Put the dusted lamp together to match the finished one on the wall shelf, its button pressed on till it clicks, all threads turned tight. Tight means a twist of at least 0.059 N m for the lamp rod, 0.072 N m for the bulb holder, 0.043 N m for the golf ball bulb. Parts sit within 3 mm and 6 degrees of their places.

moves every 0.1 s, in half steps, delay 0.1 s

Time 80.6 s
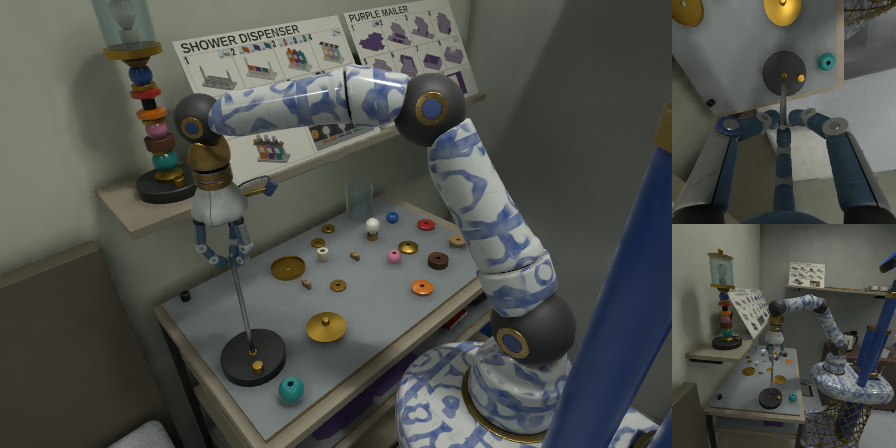C533 R449612400500600501494501400012t500486646i512507646m488507647e530546391

Rt500505497i493496496m507496496
Rt500513492i484490489m517490488
Rt500518488i479487483m522487482
Rt500518489i479488484m522487483
Rt500519488i478487482m523486481
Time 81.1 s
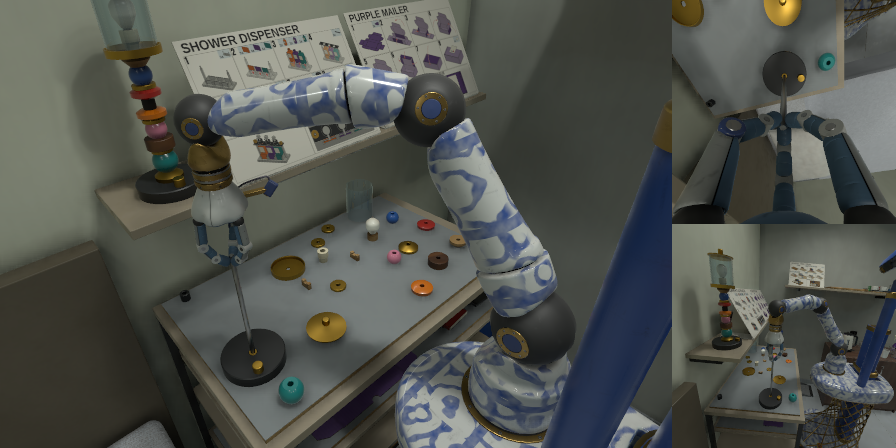C533 R448612400500600501494501400004t500489645i508505645m492505645e530546391

R502496499500508500500t500520487i477486481m524486480
R500496500500544500500m524485480
R500496500498582501500t500521487i476486480m525485479
R500496500498600501500t500521486i475485479m525484478
R500496500500602500500
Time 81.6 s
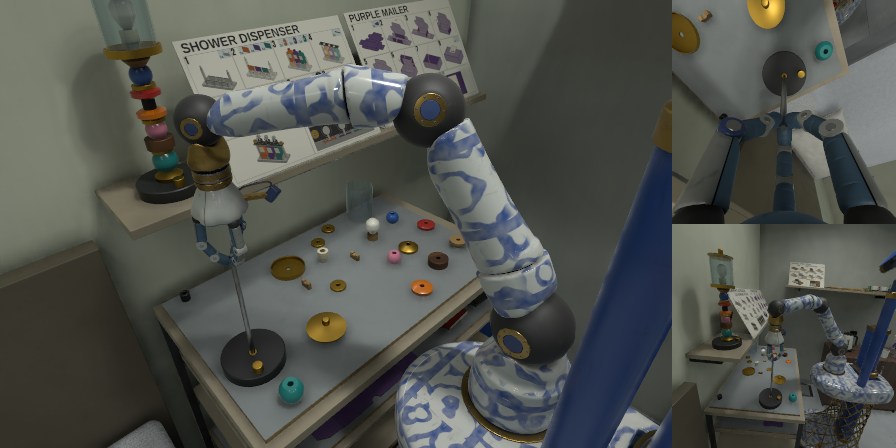C533 R448612400500600500461500408003t500489645i508505645m492505645e529546390

R500496500500602500500
R502496499500604500500
R502496499500604500500
R500496500500602500500
R502496499501602502500
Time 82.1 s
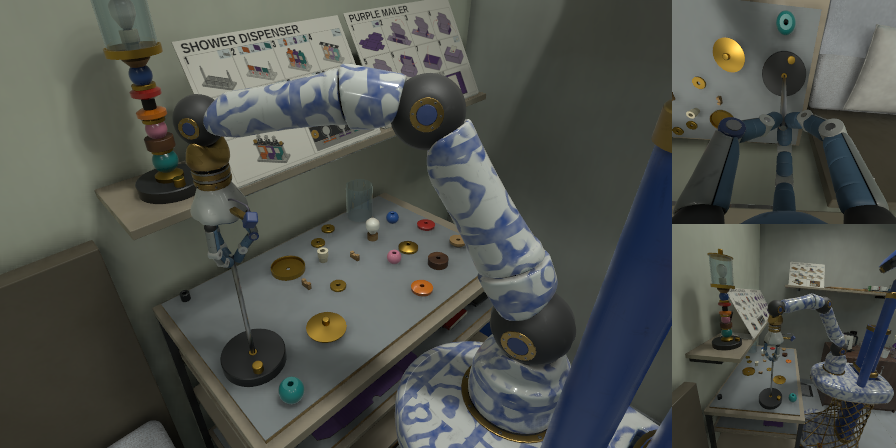C533 R448612400500600500402500482003t500489645i508505645m492505645e528545385

R502496499501604502500
R502496499500604500500
R502496499498604501500
R503496501500602500500
R503496501500602500500e499498494
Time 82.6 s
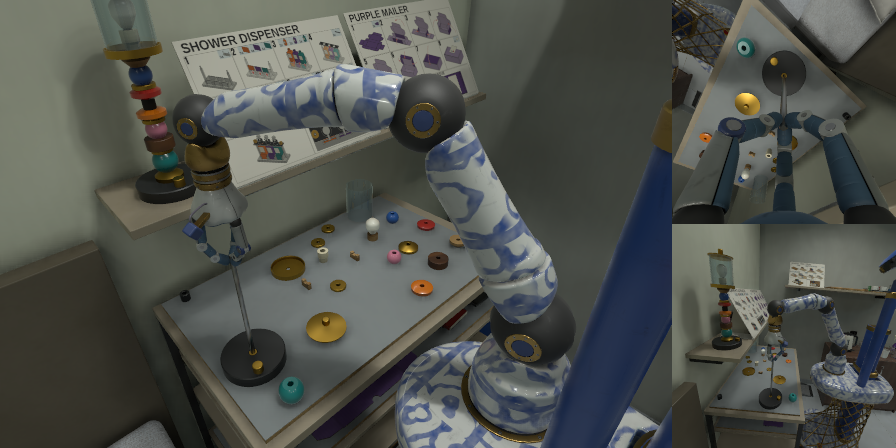C533 R448612401500600500431500572003t500490645i508505645m492505645e527544381

R502496499501602502500
R502496499501604502500
R502496499500604500500t500521487m524483478
R502496499500602500500
R502496499501602502500
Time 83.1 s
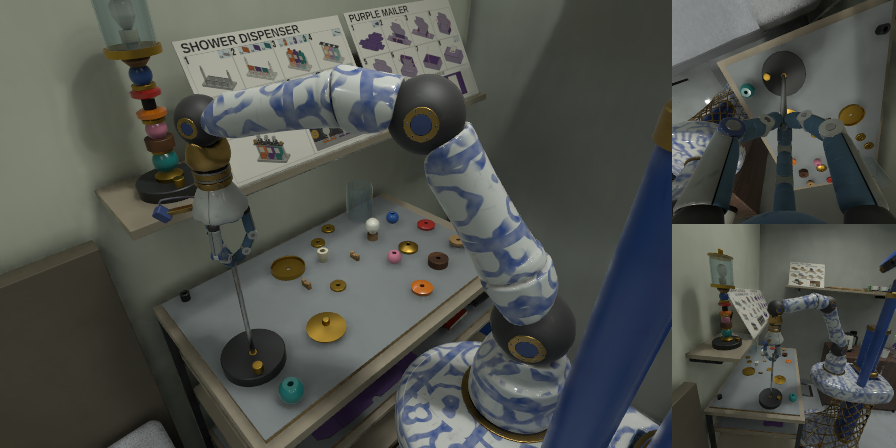C533 R449612401501600500523500597003t500490645i508505645m492505645e526543378

R502496499501604502500
R502496499500604500500
R502496499500604500500
R502496499500602500500
R501496497500594500500
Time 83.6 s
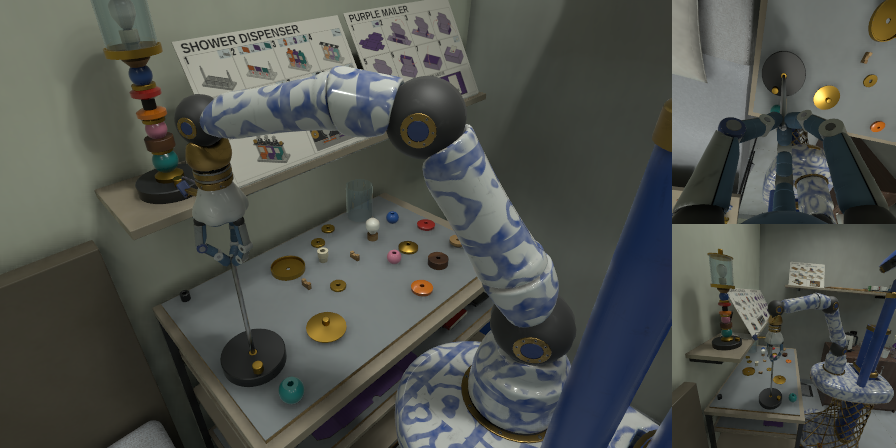C533 R449612401500600500594500534003t500489645i508505645m492505645e525543374

R501496497500560500500
R502496499
Rt500519488i477488482m521483482
Rt500516491i481490487m516485487
Rt500513493i484492490m514488490
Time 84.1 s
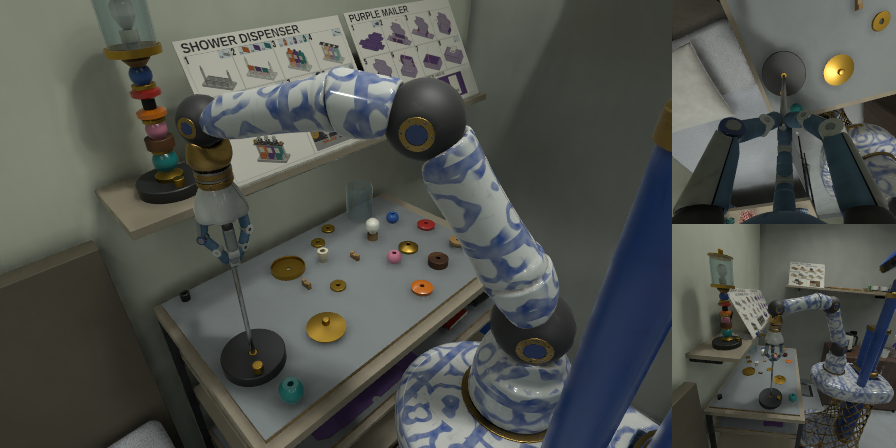C533 R449612400500600499599500489004t500489645i508504645m493505645e525543372

Rt500505498i494497497m505496497
Rt500500499i500500499m500500499
Rt500499499i501500499m499501499
Rt500499499i501501499m499501499
Rt500498500i501501500m498501500
Ri501501500
Rt500499500
R500500500500494500500i502501500m498501500
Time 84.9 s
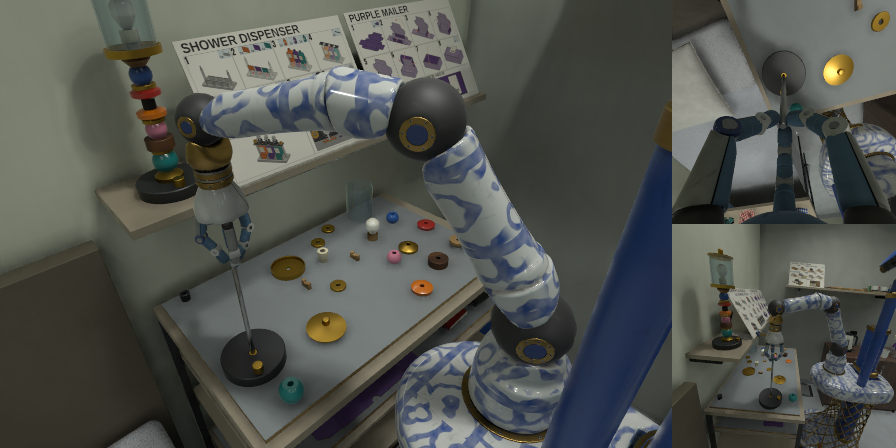C533 R449612400500600499599500489011t500485645i511506645m490507645e525543372

R500500500500456500500t500499501i502502501m497501501
R500500500500414500500t500498501i502502501m496501501
R501500502500398500500i502502501
R499498503500396500500
R499498503500394500500
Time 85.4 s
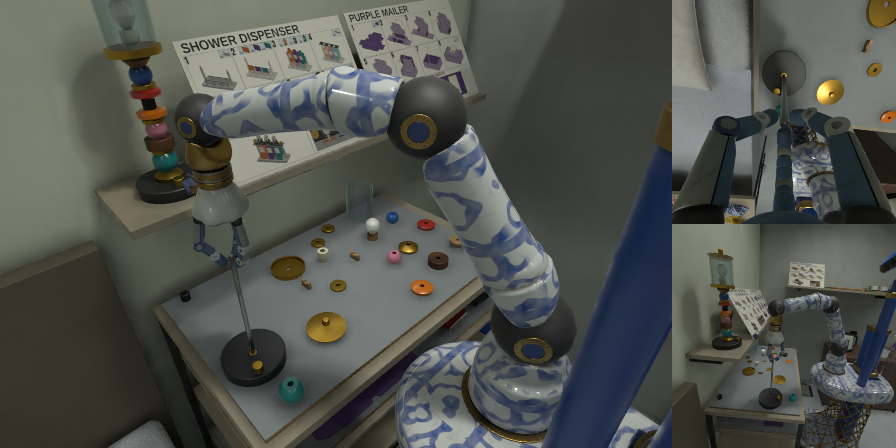C533 R449612400500600500591500542016t500483646i514508646m486508646e525543374

R501500502500402500500
R500500500500438500500
hold
hold
Rt500502500i499499500m501499500
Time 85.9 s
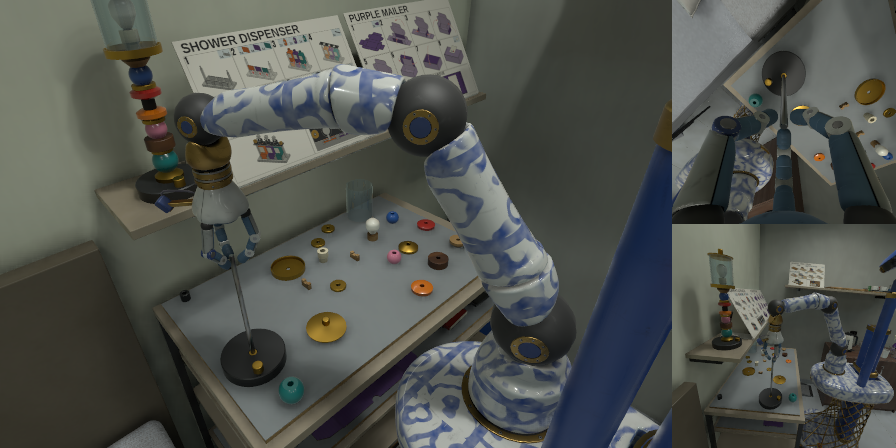C533 R449612401500600500544500590018t500483646i514508646m485508646e526543376

Rt500505500i497498500m503498500
hold
Rt500505500i496498500m503498500
Ri496498500m504498500
Rt500499500
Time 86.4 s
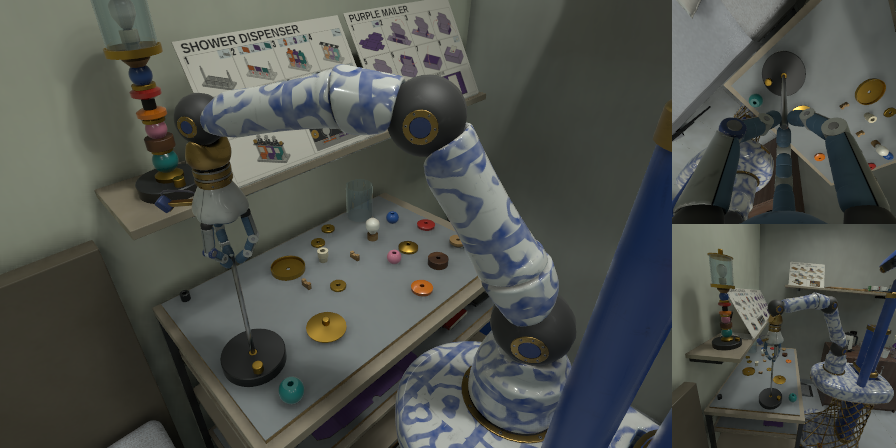C533 R449612401500600500545500589009t500488647i511506646m489506646e526543376

Rt500509495i489494494m511494494
Rt500519489i479488484m521488485
Rt500523486i475485479m524486480
Rt500518489i479487484m520488484
Rt500513492i484490489m515491489
R500498500500510500500
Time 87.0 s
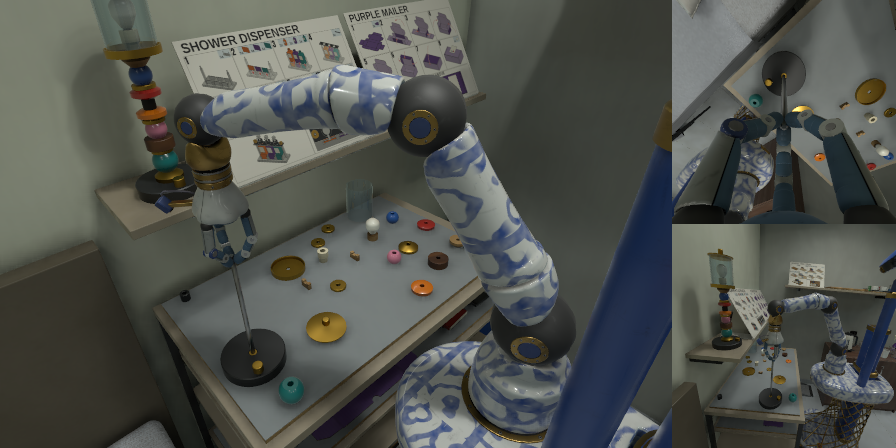C533 R449612401500600500545500589004t500490646i509505645m492505645e526543376

R500498500500522500500t500514492i484490488m516491489
R502498499500526500500t500515491i482490487m517490488
R502498499500526500500t500516491i481490487
R500498500500526500500i481489486m517489487
R500498500500524500500t500517490i480489485m518488486
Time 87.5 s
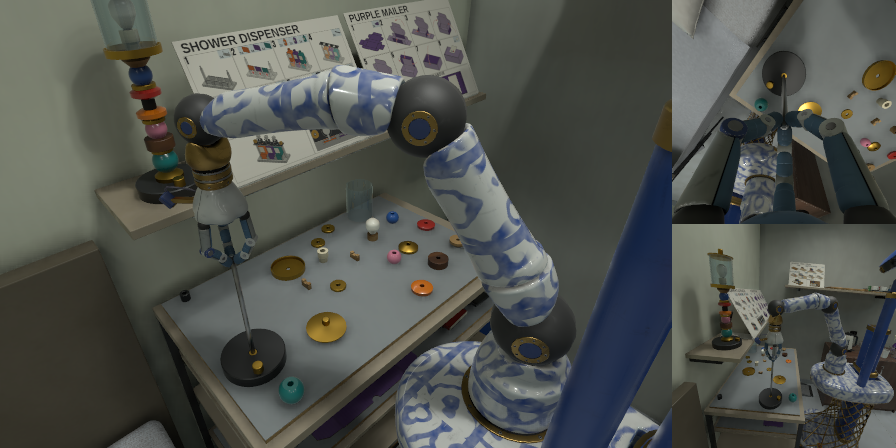C533 R449612401500600500562500578004t500490646i509505645m492506645e526543376

R502498499500514500500i479489485m518487486
Rt500518490i478489484m518486486
Rt500518489i477489483m518485485
Rt500520488i475488481m520484483
Rt500522486i473487478m522483480
Rt500523485i471486477m523482479
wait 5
R502500499500512500500i471487477m522481479
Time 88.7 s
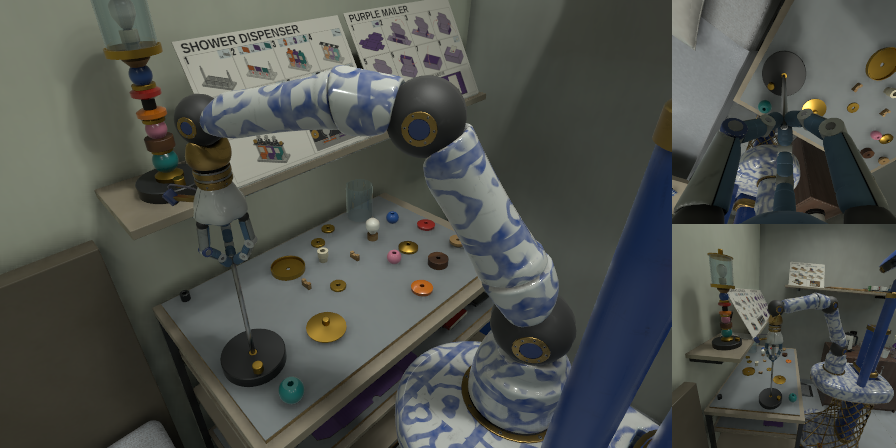C533 R449612400500600500569500573003t500490645i510504645m493506645e526543375

R502500499500524500500
R501498497500526500500
R501498497500526500500
R502498499500526500500t501523485i470487476m522480479
R500498500500524500500
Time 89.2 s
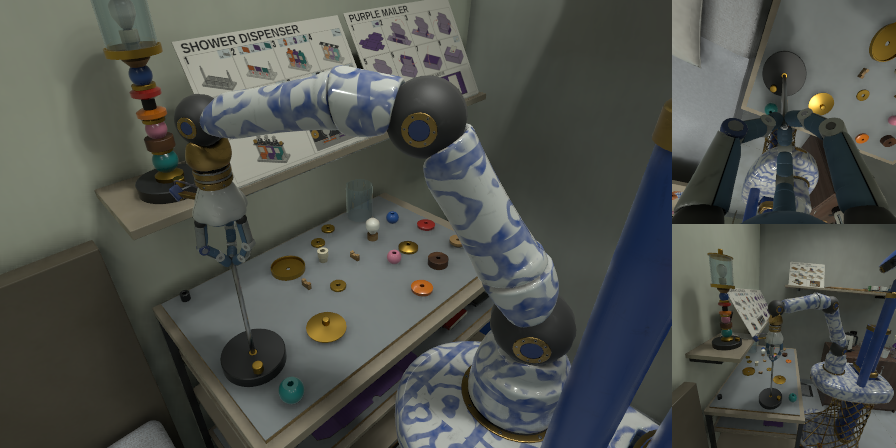C533 R449612400500600499582500557003t500491645i510504645m493505644e526543374

R500498500500516500500
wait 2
Rt501519488i474488480m519484483
Rt501511495i481493489m512486490
Rt500484506i508508504m486504506
Rt500453508i537525508m454524508
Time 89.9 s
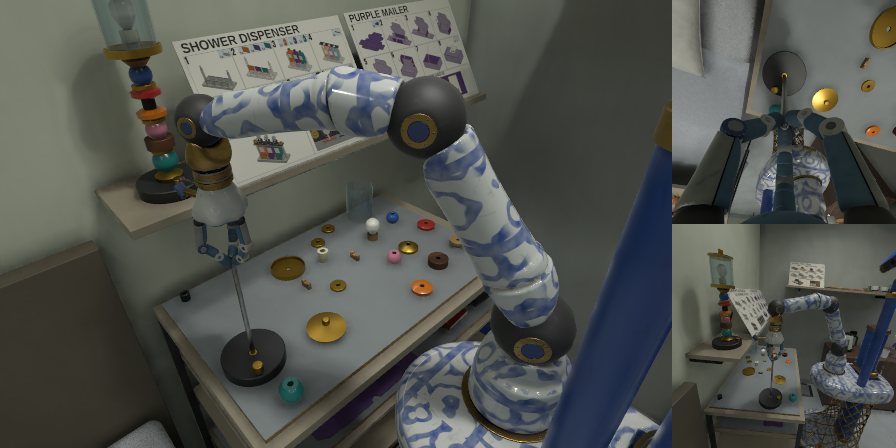C533 R449612400500600500587500549005t500490646i510504646m493505645e525543374

Rt500433501i550531505m441533503
Rt500448495i544525499m458526498
Ri530516494m474517493
Rt500491497i517509494
Rt500496499
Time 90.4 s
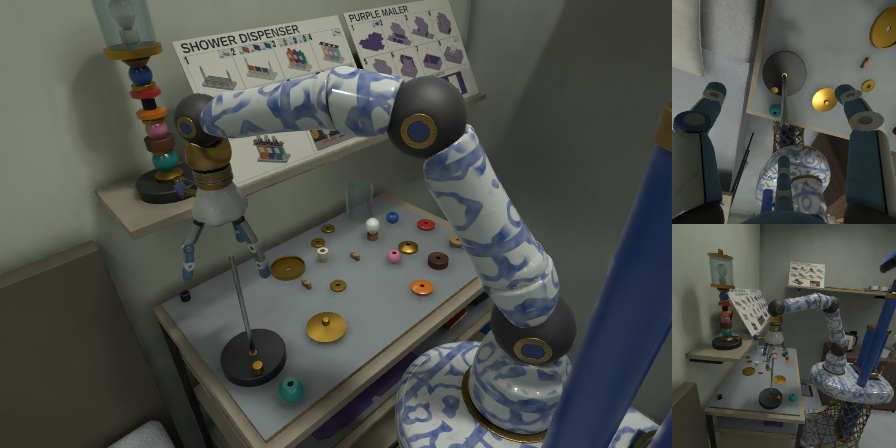C533 R449612400500600499587500549138t500421648i565537650m434538649e525543374

hold
hold
R502486499
R503472501
R512474512501506502500
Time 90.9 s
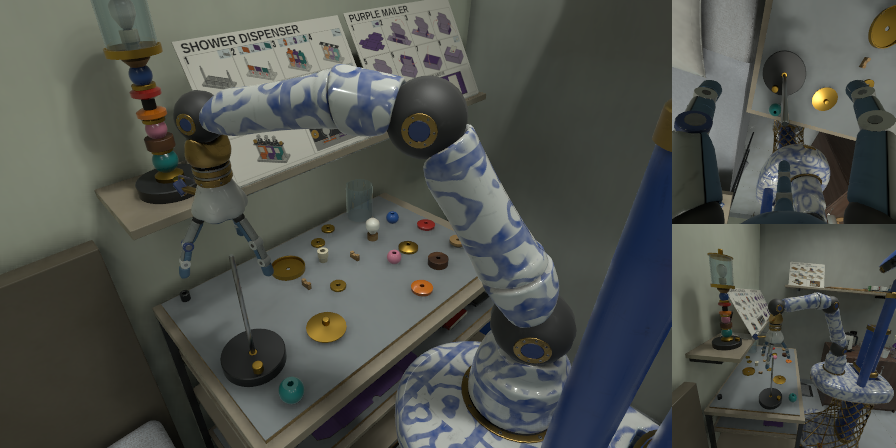C533 R449610400500600500587500549142t500418647i571541647m430541647e526543374

R524484528504510502500t500503500i497499500m502499500
R541504548507516503500t500508500i493496500m507496500
R557526564508520505500t500511500i490494500m509494500
R570538572508516505500t500510499i490495499m509495499
R579542576508512502500t500508499i490495499m508495499
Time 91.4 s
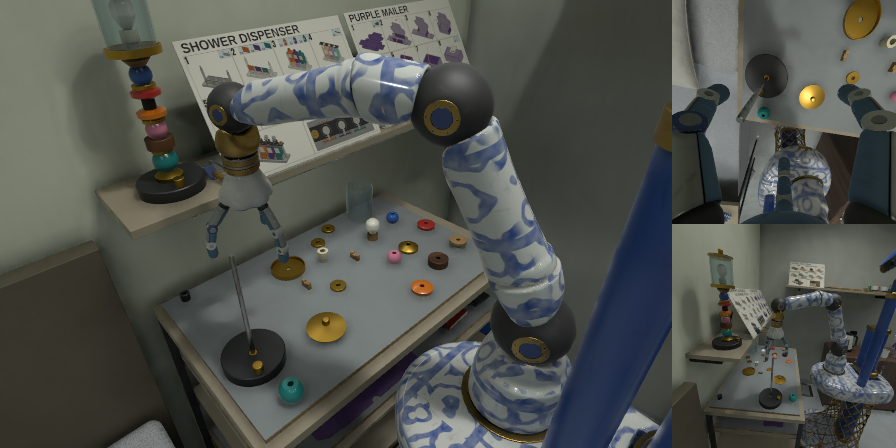C533 R459611412497600504593501537127t500428647i562535647m438536647e533539374

R582546577508508502500t500506500i490494500m509495500
R582550577507502500500t500506500i489493500m510494500
R581550575506498499500t500506500i489493500m510494500
R580550573t500507500i489494500m510494500
R581550575503496498500t500508500i489494498m510494500
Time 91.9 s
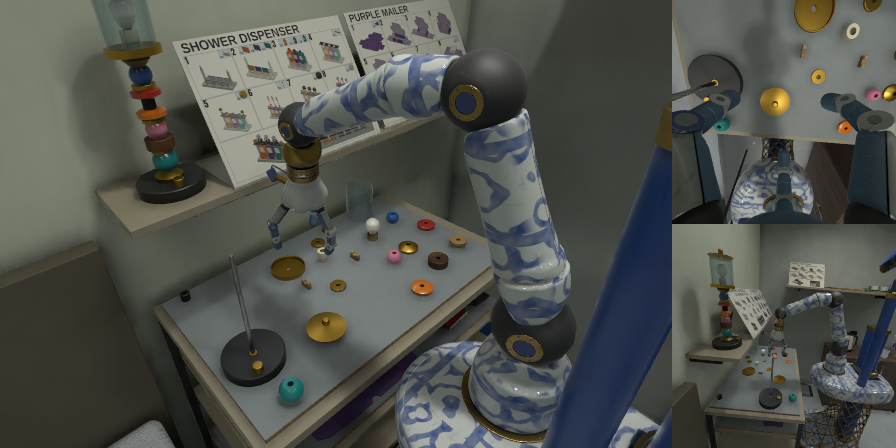C533 R482625433496599510594500534096t500439647i546526646m452528647e542536376

R577550577505496497500t500508500i495498500m510494498
R577550577505496497500t500509500i496498499m504498500
R577552577503496498500t500509500i498499499m503498498e504512545
R577552580502496496500t500510498m502499499
R577552580502496496500t500505500i491494498m510494497
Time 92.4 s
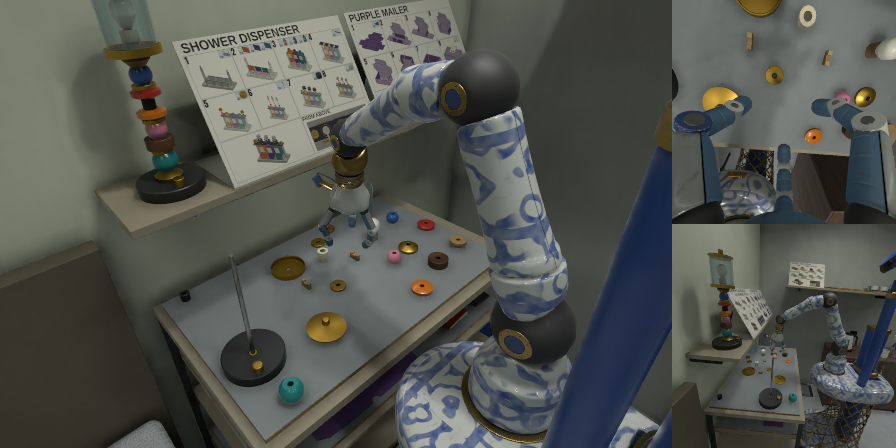C533 R504639455498599513593497537073t500453647i537522645m462522645e543538385

R574550579503498498500t500501501i500499500m501500500
R575550581503498498500t500502499i502501500
R575550581503498498500t500502498
R573550582505498497500m498501500
R573550582
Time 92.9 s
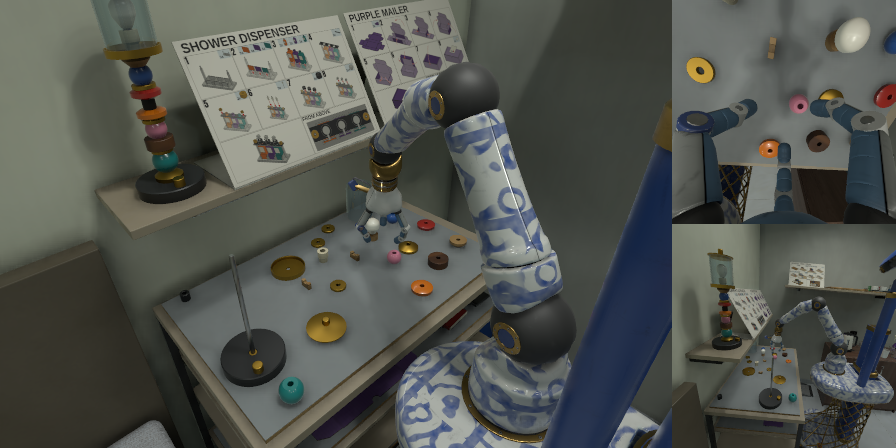C533 R525654477500599514592495539067t500458645i536521644m464521645e544546401

R570548581503500498500
R565544573503500498500
R552538559
R532532541504500500500
R513526525
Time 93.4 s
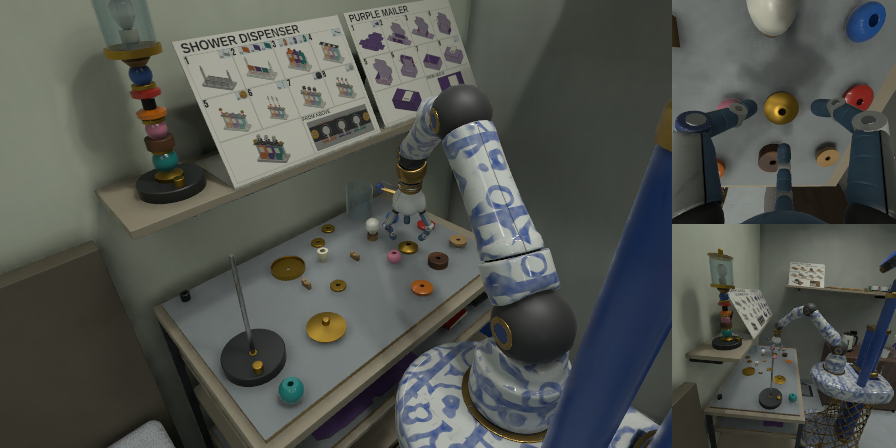C533 R542666496501599516592492539068t500458645i537521644m464521645e548558418

R502512511
hold
hold
hold
R500500500
hold
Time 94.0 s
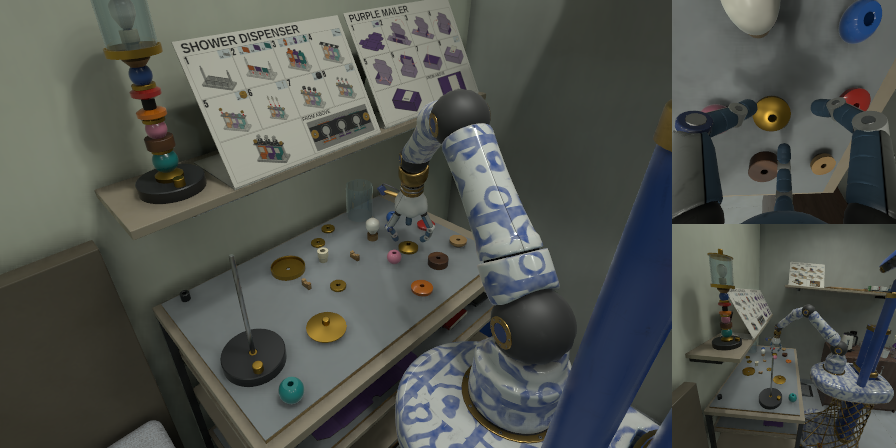C533 R543669498502599517592492539068t500458645i537521644m464521645e549560421

hold
R498502501
hold
R500500500
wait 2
R500510504
R502522508
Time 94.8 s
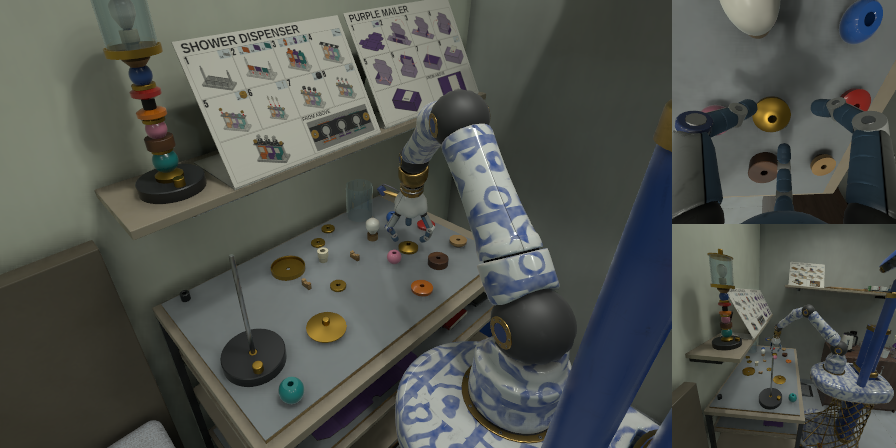C533 R543669498502599517592492539068t500458645i537521644m464521645e548561421

R501526506
R499524503t500502498i498499498m501499498
R500516500t500504499i495497499m505497499
R500508500t500502498i498499498m501499498
R500504500t500501500i498499500m502499500
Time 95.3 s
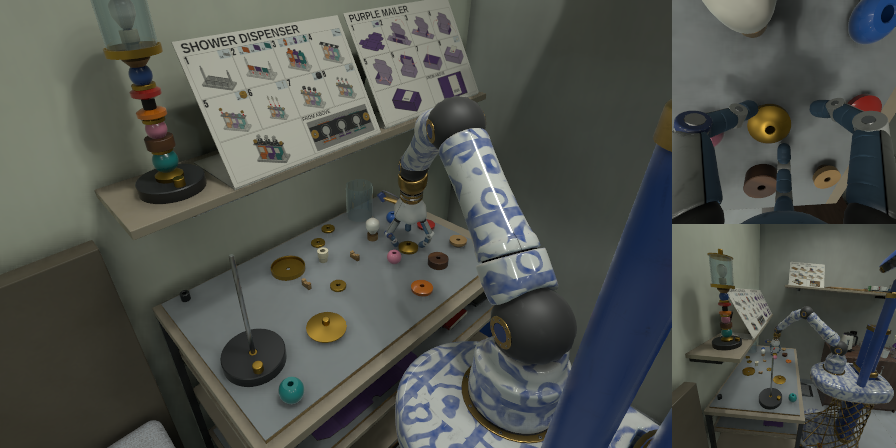C533 R543675500502599517592492539064t500460643i535520643m465520644e548564424

R500504500t500505499i493496498m507496498
R500506500t500502496i499499496m501499496
Rt500502499i497499499m503499499
R500502500t500507497i492496496m509495496
Rt500512496i486492494m515491494
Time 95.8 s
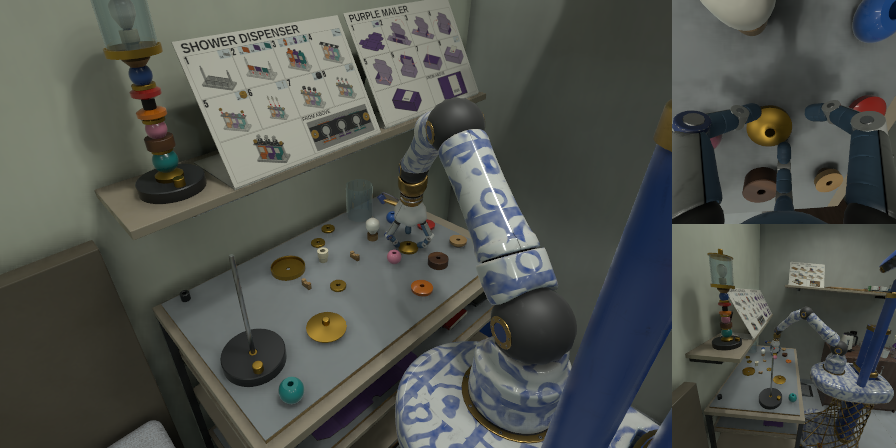C533 R543676500502599517592492539055t500463640i530517640m469518641e548565425

hold
Rt500511495i492495494m513488491
Rt500513490i495497492m512485486
Rt500514487
Rt500515488i500500496m508483489
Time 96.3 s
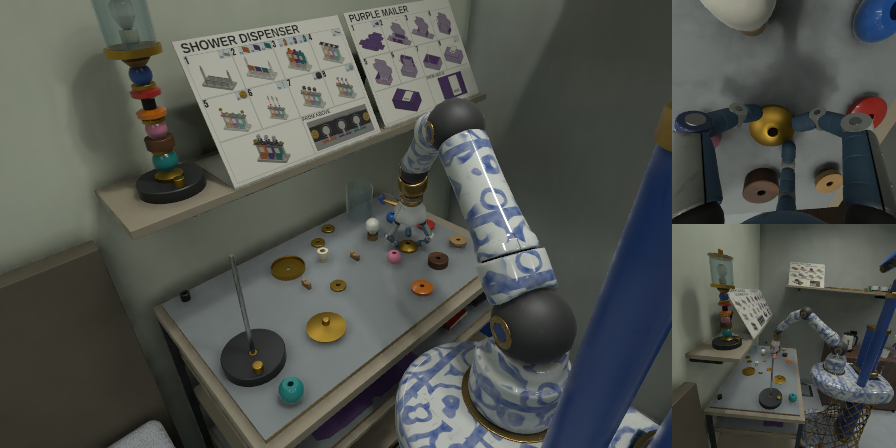C533 R543676500501599517592492539041t500465640i515509631m476522638e548565425

R500498500
Rt500513494i502501501m508481492
Rt500512495i503502502m507481492
Rt500511496i504502502m507482493
Rm506483494
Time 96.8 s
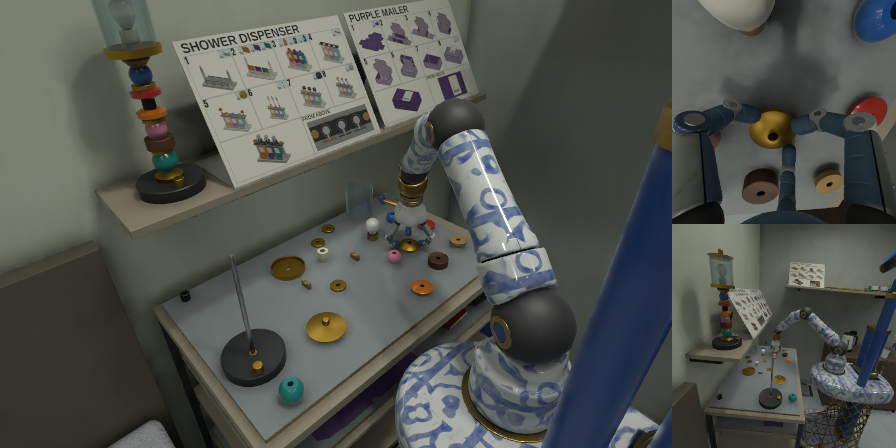C533 R543677500502599517592492539044t500464635i516509628m472523636e548565425

Rm507485493
R500496500
Rm511485493
Rt500512495i499500500
hold
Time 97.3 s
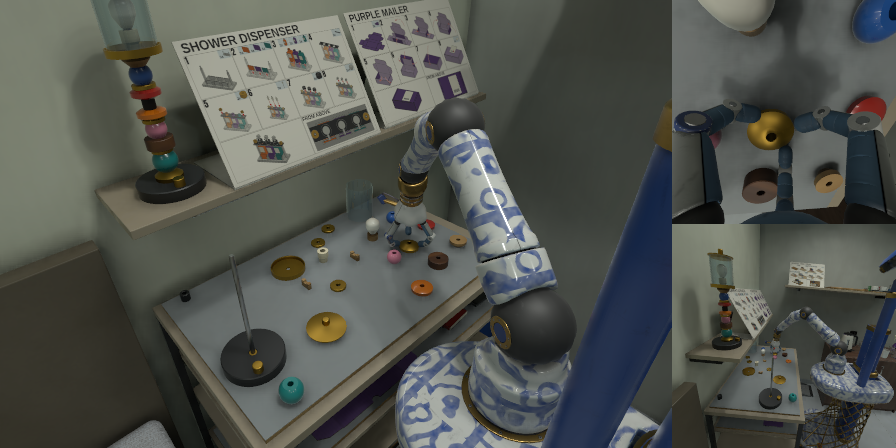C533 R543676500502598517592492539047t500464636i519511629m468521636e548565425

Rt500513494m513484492
R499490498500498500500t500514494i498498499m515483491
R497476495500494500500t500515493i497498498
R488460488500484500500t500514493
R476446480497468499500m515482490
R460436468497452499500
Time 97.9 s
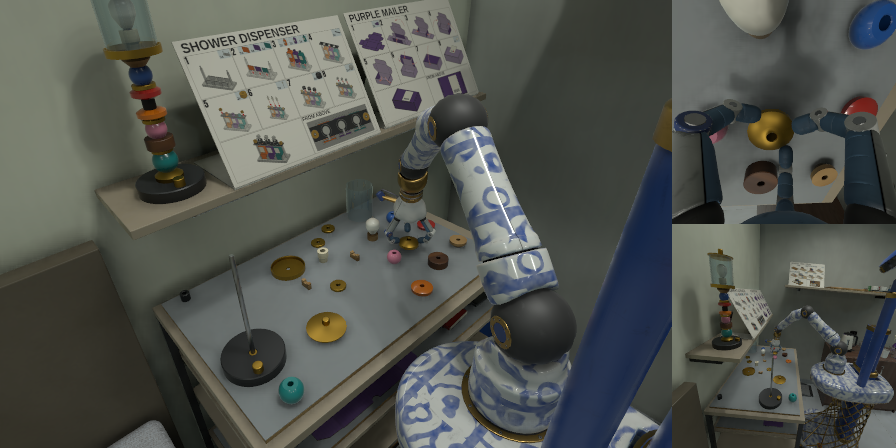C533 R542672499501598518589491545045t500464636i515509628m469521636e549562422

R446434453498442501500e523454460
R435434439498436501500
R429436429498436501500
R422442421497436499500
R420446418497436499500
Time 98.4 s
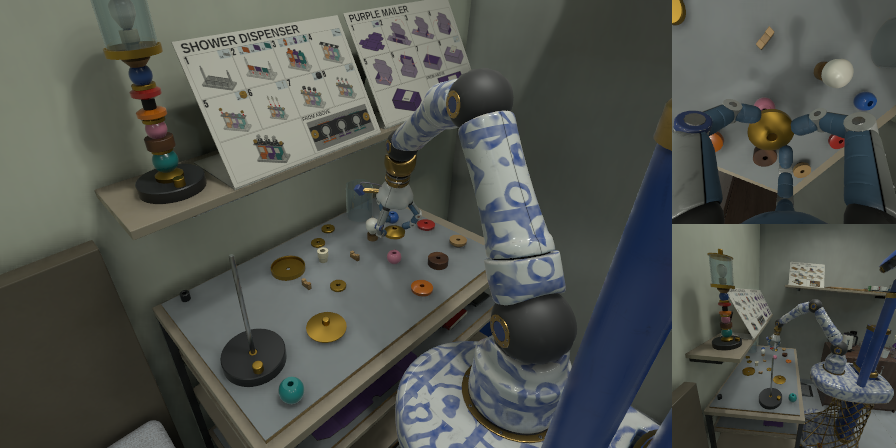C533 R527654485492599515553492584045t500464635i515509627m469521636e553549410

R421446417498436501500
R421446417498436501500
R421446417496436500500
R421444419496436500500
R421444419498436501500
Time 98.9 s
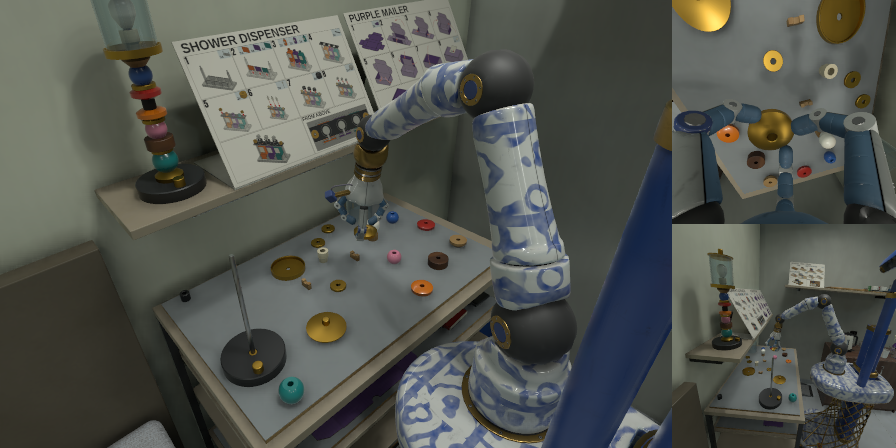C533 R505640462485599507495492600045t500464635i515509627m469521636e553541396

R421444419498434501500
R419444420497434499500
R419444420497436499500
R419444420498436501500
R419444420498434501500
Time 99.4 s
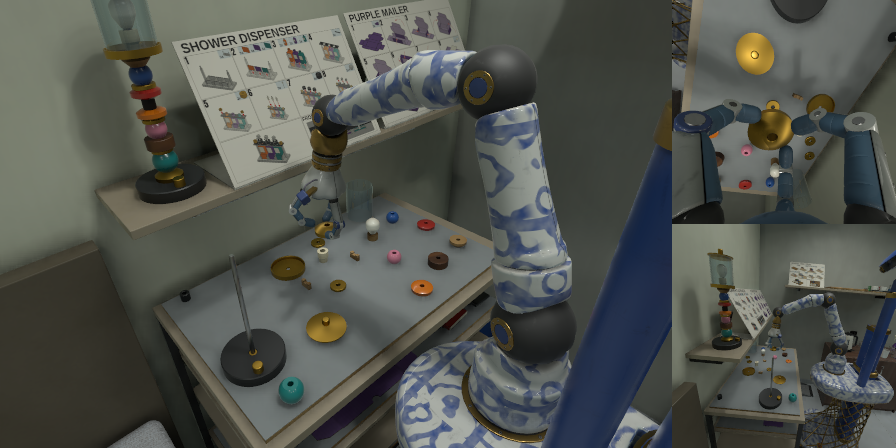C533 R483624440484599497438492578045t500464635i515509627m469521636e550538389

R418446419497434499500
R420448418497436499500e465516516
R420448418498436501500e459520520
R422448421498436501500
R427454425498442501500
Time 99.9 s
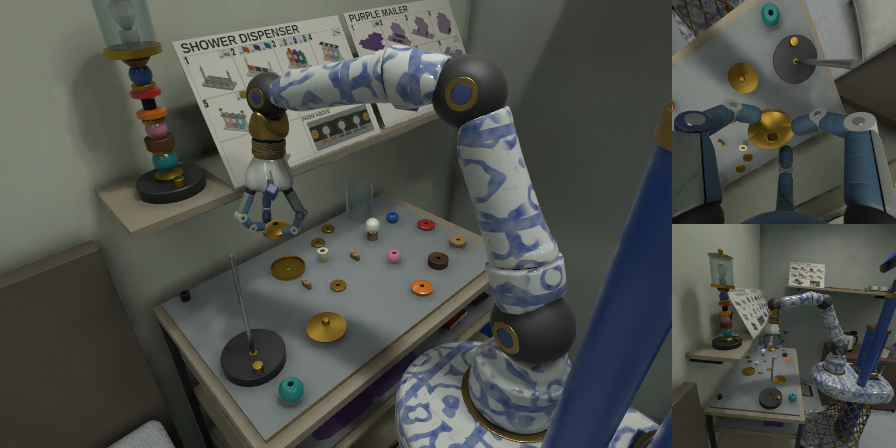C533 R461609417489599487404493527045t500464635i515509627m469521636e541541392

R436462436498452501500
R454478455500464500500
R474498473500478500500
R488508488
hold
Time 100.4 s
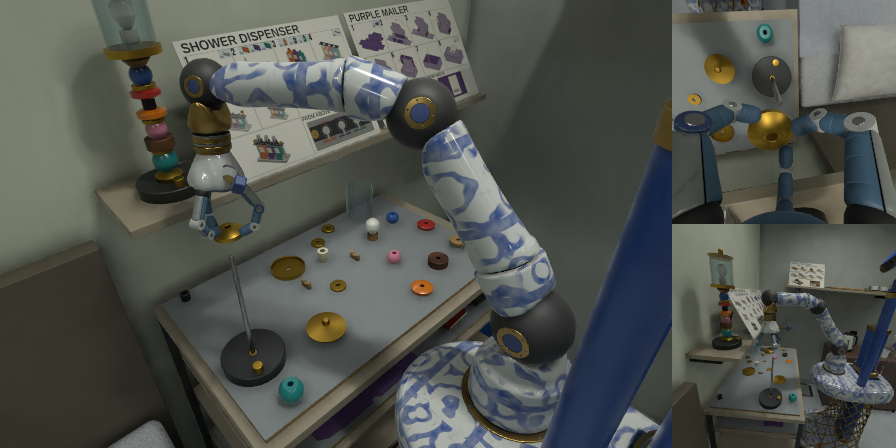C533 R446602403496599484401493486045t500464635i515509627m469521636e527548394

hold
hold
Rt500514495i501500501m514481490
R502498499500498500500
R503498501
R501500502
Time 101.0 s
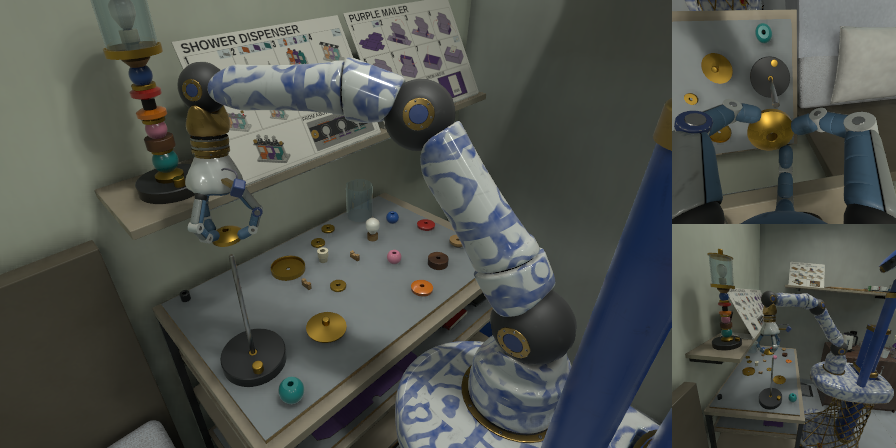C533 R445603402496599483401493485045t500464636i515509628m468521636e527549394

hold
R500498500
hold
R502498499
R504502488498500501500
R508506479497500502500
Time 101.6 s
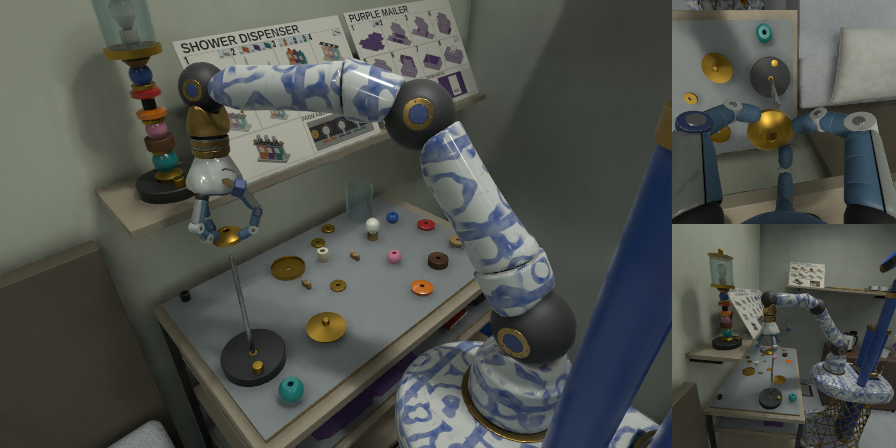C533 R445603402496598483401493485045t500464636i516509628m468521636e527549394

R509510473497500502500
R508514474497500502500
R507516484
R504516495
R500516500
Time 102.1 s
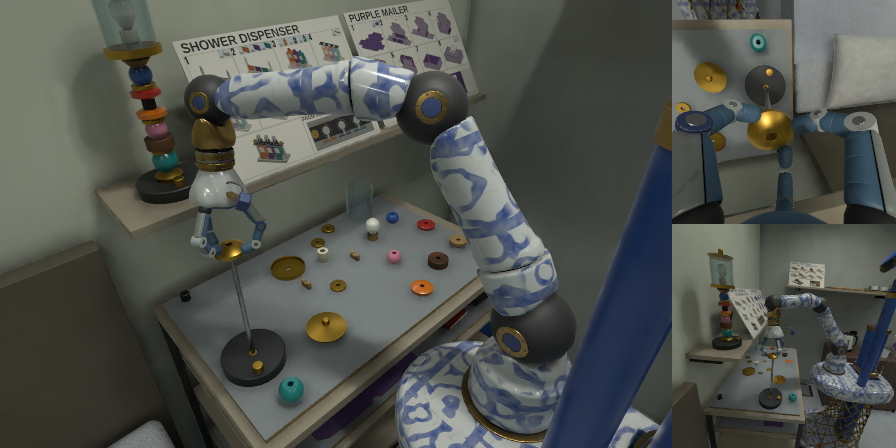C533 R447607396494598481402491485045t500464636i516509628m468521636e531546392

R500518500
R500522500506500499500
R500526500511500495500
R500532496519500493500
R500536496527500491500
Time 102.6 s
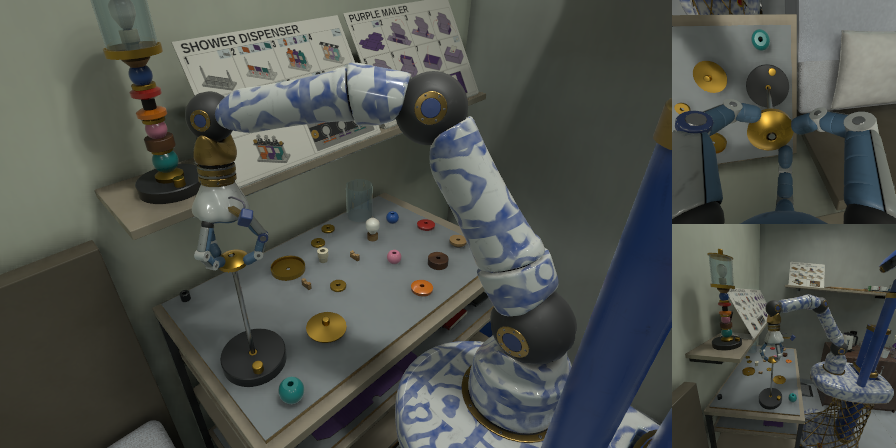C533 R447613396496599484401493485045t500464636i516509628m468521636e530546392

R500538496535500488500
R499540494538500486500
R499544494541498487500
R500550496543498486500
R500562496538500486500
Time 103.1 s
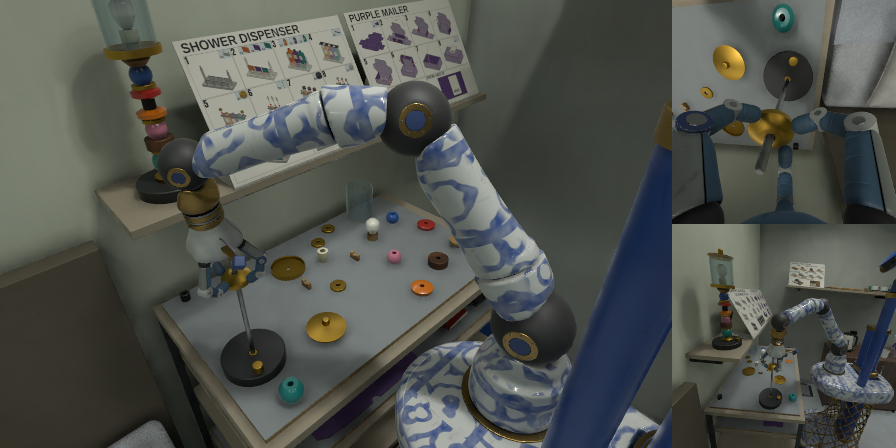C533 R447625396507598516402510485045t500464636i516509628m468520636e523547384

R500574496533500489500
R499584498520498495500
R499590498
R502594499e469534514
R502592499
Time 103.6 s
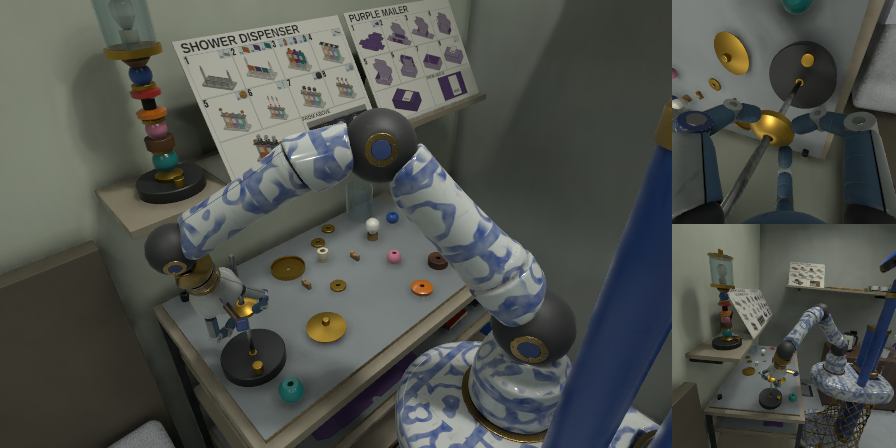C533 R447646396515591538403521487045t500464636i516509628m468520636e511554380

R500584500
R499574498
R499554498
R502534499t500511495m513489494
R502512499t500504498m504495498
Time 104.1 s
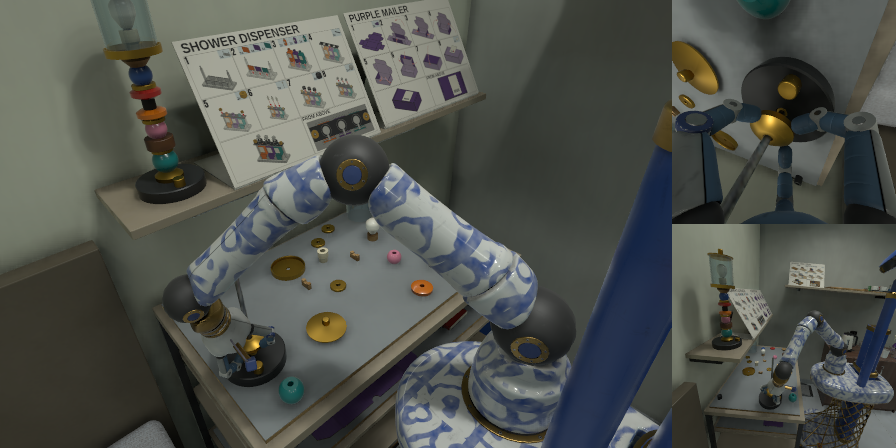C533 R447668396515591538403521488045t500464636i516509628m468520636e503563382

R500494500t500499501m499500501
R499486498t500498502i501501500m498500502
R500484500t500496503i504502501m496501504
R500486500t500494507i515509511m493503509
R500490500t500493509i518511517m492503509
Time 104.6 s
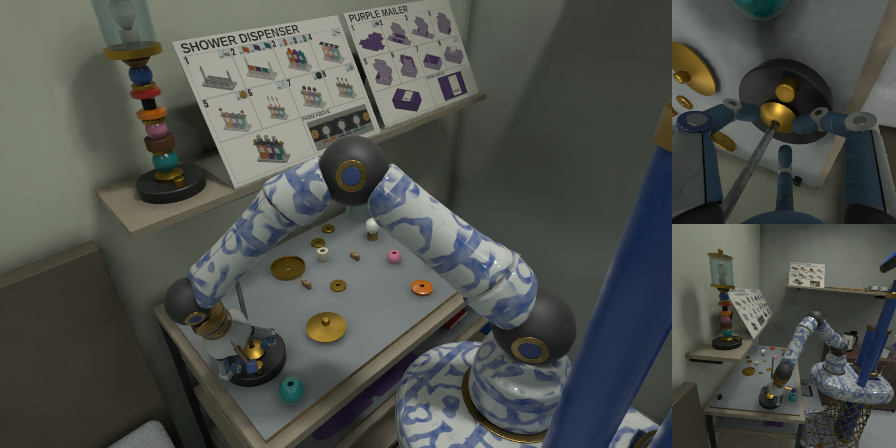C533 R447668396514591538403521487048t500462638i517509629m467521638e504563382

R500494500t500497506i513508513m496501506
Rt500499503i509505507m501499502
Rt500499501m503498500
Rt500501498i503502501
Rt500500499
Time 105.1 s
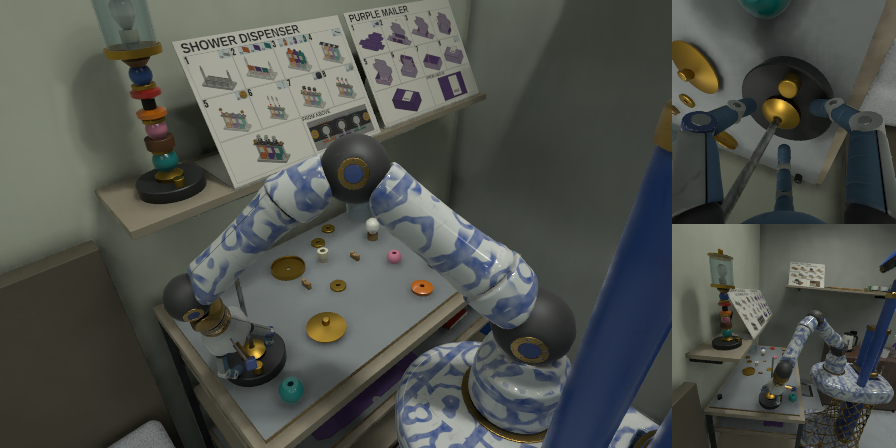C533 R447666396514591538403521487071t500456647i536521646m461523647e504562382

R501498497t500502497i498499497m502498497
R498490489t500501500i498499500m502498500
R492480479t500507499i492495499m508495499
R487464463t500502499i499500500m501500500
R486452454t500505498i493496497m507496497
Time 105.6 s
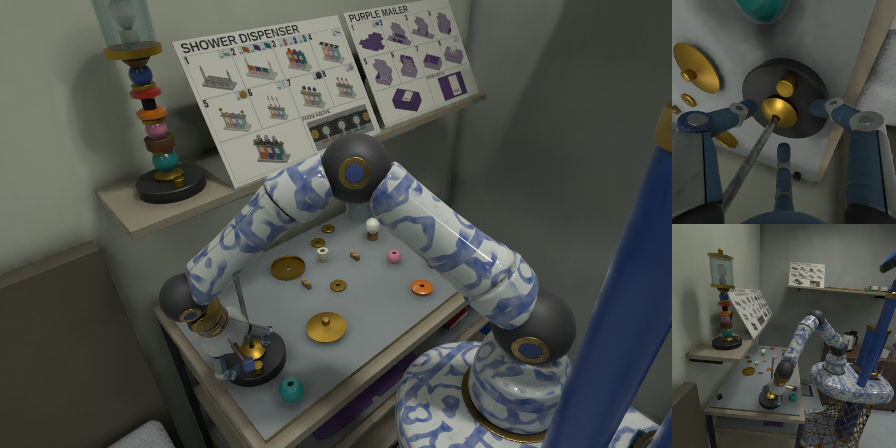C533 R446664394514591538403521487064t500459645i534520645m465520645e504562381

R495456456496498500500t500509497i488493495m512493495
R507468465489496502500t500513497i485491494m516491494
R526488477481492507500t500495500i506503500m494503500
R543504483473490509500t500497499i504503500m496503500
R559512485467488508500t500493499i509505498m491505497
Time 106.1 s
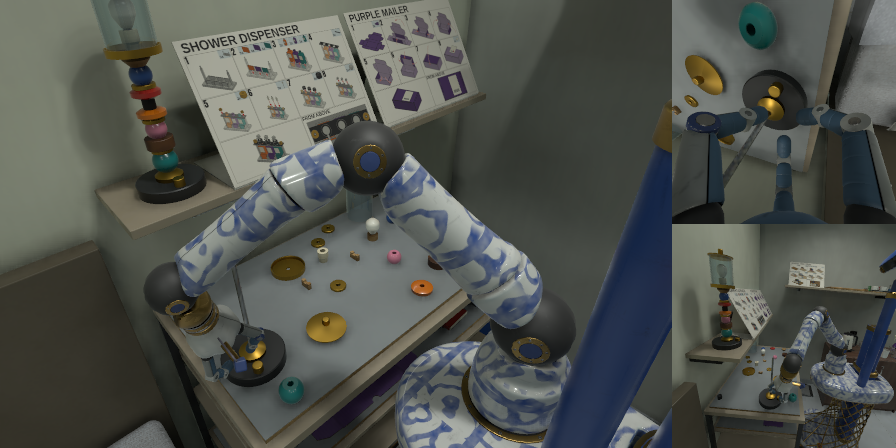C533 R447655383510594532403517482038t500470642i522513640m478513641e510556379

R566514486463484508500t500495499i507504500m493504500
R568516485460482508500
R568518485459484506500e562484556
R560518487461486505500i502501501
R548516490468488505500
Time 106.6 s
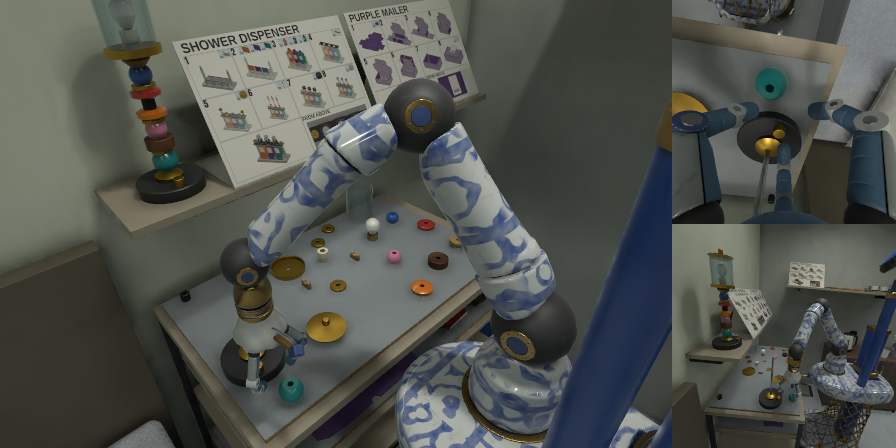C533 R464660378500600500406500465062t500460641i533519641m466519641e527547389

R530518489480492502500t500501500
R514520489488496500500t500501500
R504514495
hold
hold
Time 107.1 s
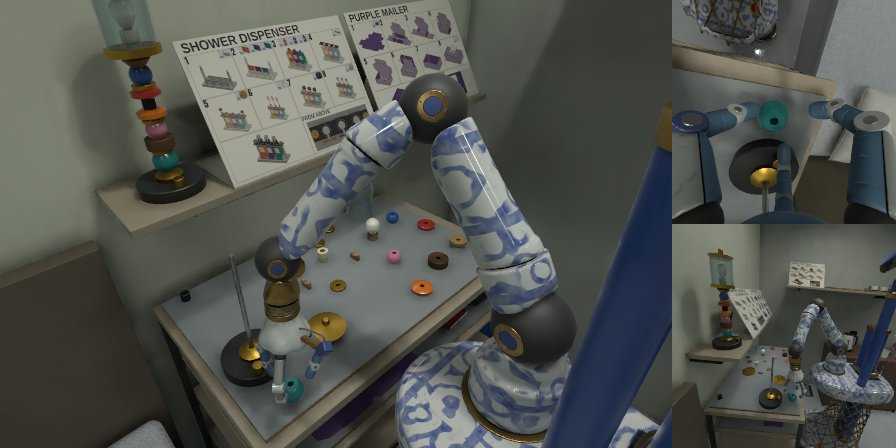C533 R471664374498599483409492460062t500461641i534520641m466519642e532548397

R500512496t500499500
R498524492
R496532493
R497536495
R501534497
